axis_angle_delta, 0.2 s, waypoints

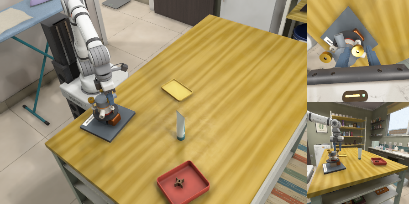R 465 -199 170, 0 0 -100, 88 -47 0, 40. Camera 1236 -738 1025, -49 52 -70, 77 63 -7

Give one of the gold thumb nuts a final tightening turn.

position: 0.0 0.0 0.0; rotation: -0.59 -0.81 0.00 0.5; gripper: 0.0
